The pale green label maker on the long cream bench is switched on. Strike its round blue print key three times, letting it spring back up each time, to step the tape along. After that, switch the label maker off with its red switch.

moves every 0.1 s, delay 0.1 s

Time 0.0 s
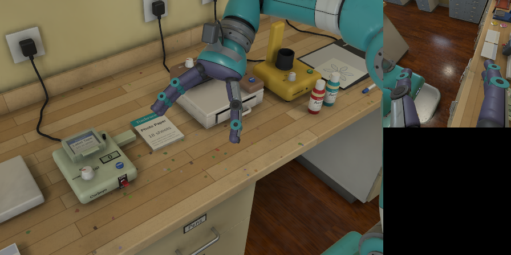C541 R500593361459556428413498548106t500437622i510562623m490562623e562558349

hold
Rt500506503i500497501m500497501
Rt500527508i500483506m500483506
Rt500555507i500464509m500464509
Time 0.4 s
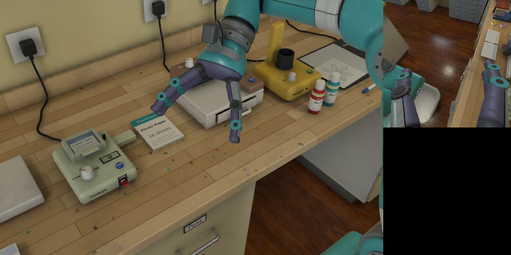C541 R500593361459556428413498548106t500437623i510562623m490562623e562558349

Rt500577494i500454507m500454507
Rt500575479i500458502m500458502
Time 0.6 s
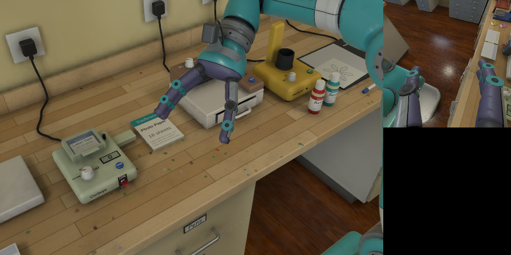C541 R500593361459556428413498548076t500459630i510549628m490549628e562558349

hold
Rt500521488i500490499m500490499
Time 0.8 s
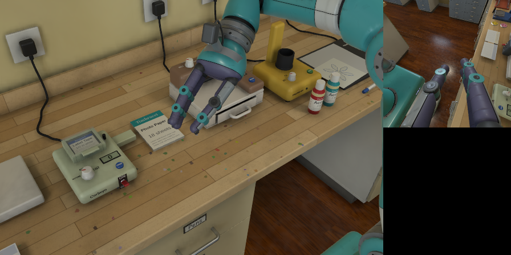C541 R500593361459556428413498548000t500508625i510522632m490522632e562558349

Rt500508495i500492498m500492498
Rt500504497i500487492m500487492
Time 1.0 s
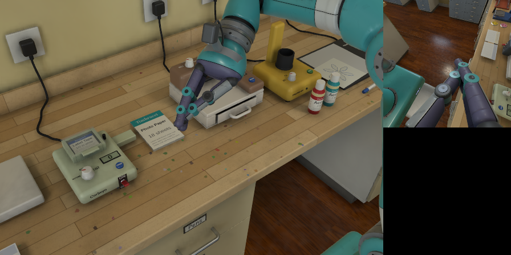C541 R500593361459556428413498548000t500518620i510519632m490519632e562558349

Rt500493501i500486477m500486477
Rt500485501i500490465m500490465
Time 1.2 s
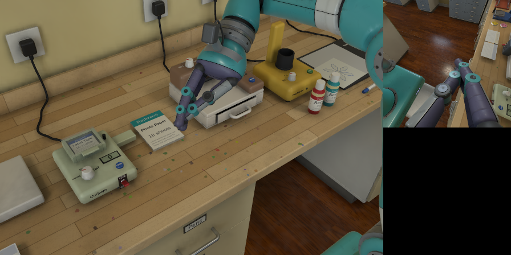C541 R500593361459556428413498548000t500517621i510517631m490517631e562558349

Rt500484501i500496467m500496467
Ri500500478m500500478
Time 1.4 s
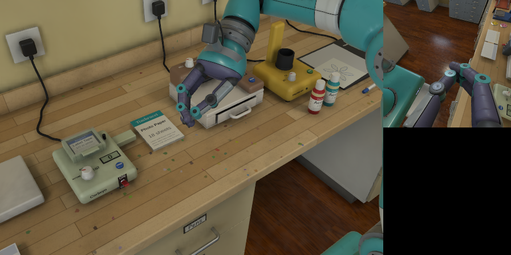C541 R500593361459556428413498548000t500516619i510507616m490507616e562558349

Rt500482508i500501485m500501485
Rt500481512
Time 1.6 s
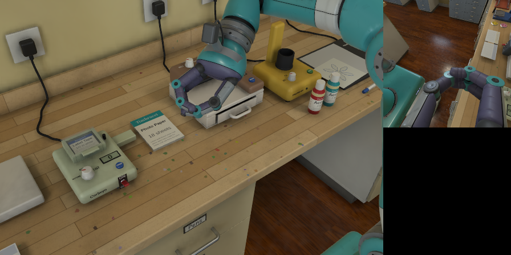C541 R500593361459556428413498548000t500521608i510511604m490511604e562558349

Ri500499489m500499489
R496504502500501502500t500483513
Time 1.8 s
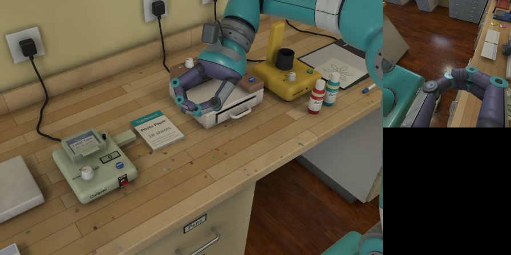C541 R500593361459556428413498548000t500522605i510512602m490512602e562558349

R489510506500503505500t500482514
R481516510500506508500t500481515i500498491m500498491
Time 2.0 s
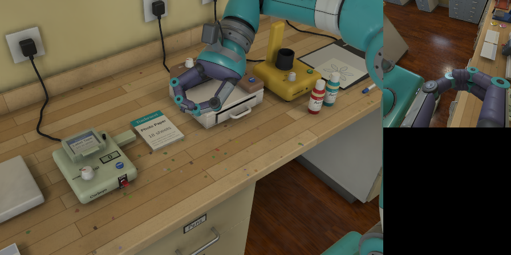C541 R500593362458556429413497549000t500522604i510513601m490513601e562558349

R475521513500509510500m500498491
R472525516499513510500t500480516i500498491
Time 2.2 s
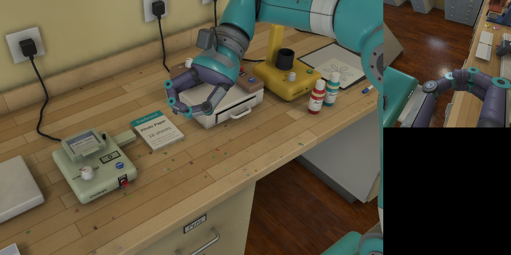C541 R496597364452553430415492552000t500523604i510513601m490513601e561559351

R470527519499516510500t500481516
R470528523499519508500i500499491m500499491
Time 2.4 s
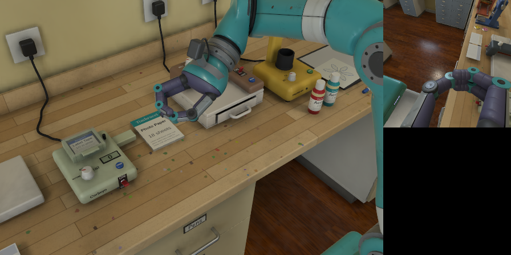C541 R489602367442549434421486559000t500523603i510513600m490513600e560560353

R472528525498522506500t500480516
R474530526498525503500
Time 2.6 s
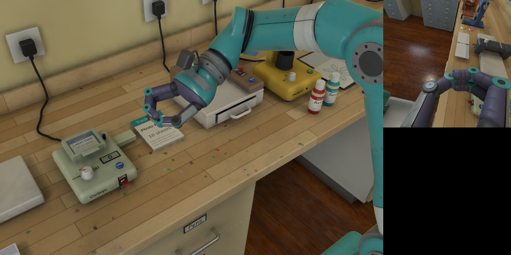C541 R483608372431544442430482569000t500523603i510514600m490514600e558561355

R477532528498526500500i500499492m500499492
R482533529497526498500
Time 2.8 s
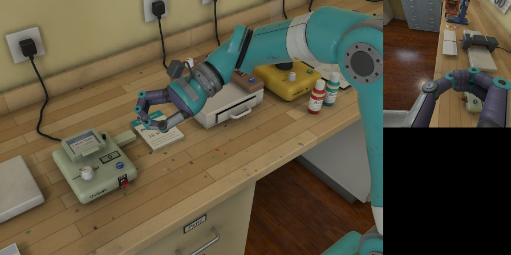C541 R477614378421541454444482581000t500523602i510514599m490514599e557562356

R486536530496527496500t500484512i500499495m500499495
R491538530495528493500t500492505i500499498m500499498
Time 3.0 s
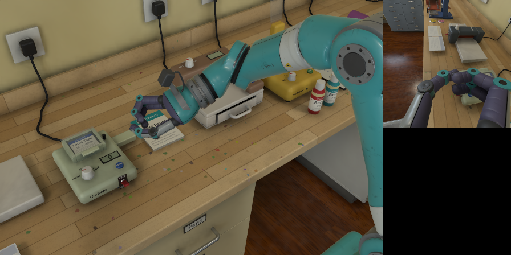C541 R472621385414541469460485590000t500508616i510513593m490513593e555563358

R495541529495529490500t500495504i500498499m500498499
R500540525495527489500
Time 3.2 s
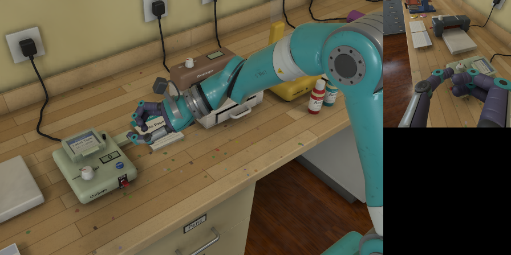C541 R470629392412544485478490597000t500502620i510512591m490512592e553565359

R505537521495524488500
R507531517496519489500i500499500
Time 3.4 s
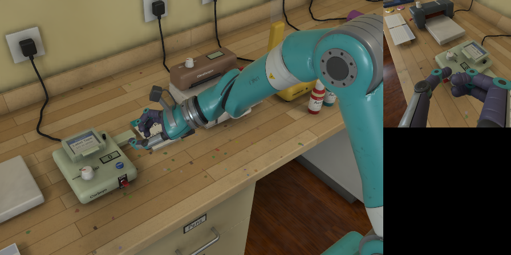C541 R470638398414551500497495600000t500500622i510511591m490511591e551566360

R506525512497515491500m500499500
R505518508498511493500i500499500
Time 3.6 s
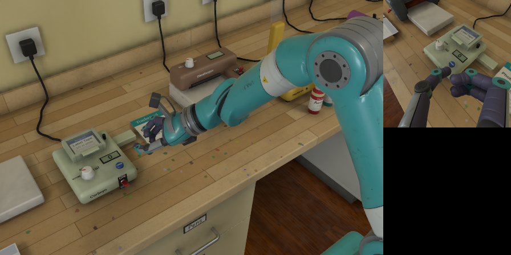C541 R471645402419558510511498599000t500499622i510511591m490511591e549567361

R504512505498507495500
R503507503499504497500t500501500i500499500m500499500
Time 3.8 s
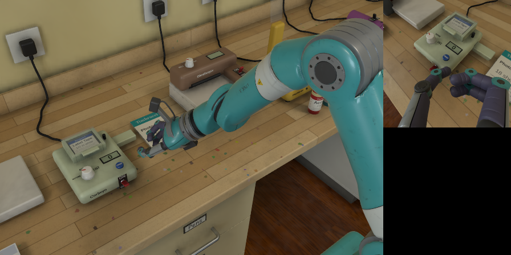C541 R473650404423562516520499598000t500499622i510510591m490510591e548567361

hold
hold
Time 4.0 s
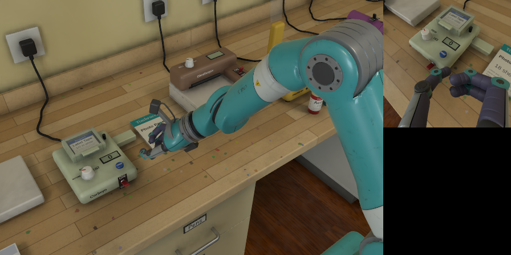C541 R473651404425564518523500597000t500499622i510510591m490510591e547568361

R498500500
R489502500
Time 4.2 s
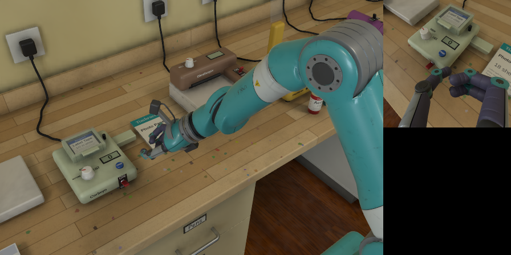C541 R473652404426564518523500597000t500500622i510510591m490509591e547568361

R480505499
R474509499
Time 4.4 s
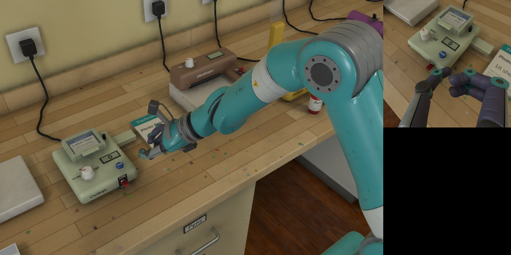C541 R472652404425564518523500597000t500500622i510509591m490509591e546568361

R473511500
R480513500
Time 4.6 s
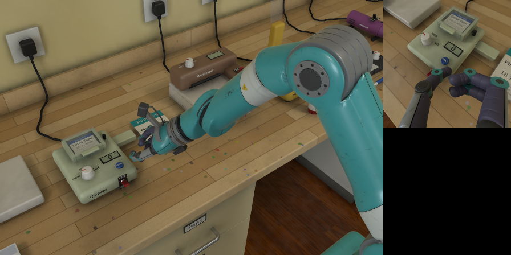C541 R466654404426564518523500597000t500500622i510509591m490509591e542571362

R488514500
R495513500
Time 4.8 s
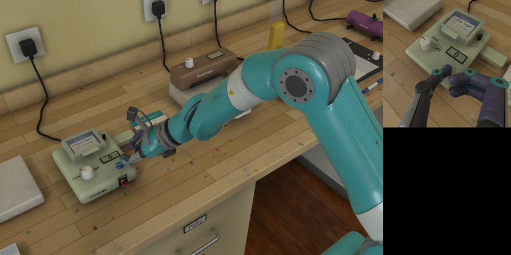C541 R461657404426564518523500597000t500500622i510509591m490509591e539574363

R499512501
R500510500
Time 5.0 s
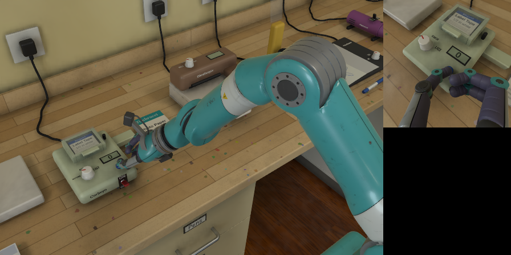C541 R460660404426564518523500597000t500500622i510509591m490509591e537576364

R500506500
R500500500
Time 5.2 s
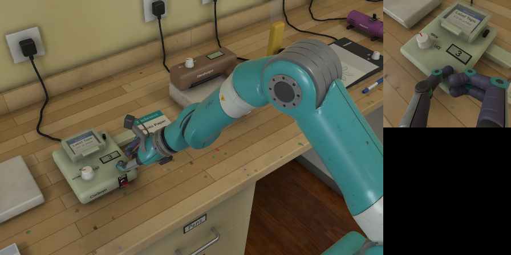C541 R460661404425564518523500597000t500501622i510509591m490509591e536577365

R501493501
R501490501t500499501
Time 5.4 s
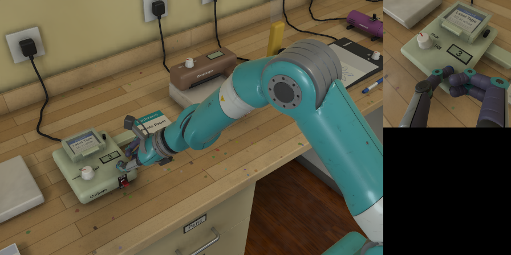C541 R460661404425564518523500597000t500501622i510509591m490509591e536577365

R500492500
hold
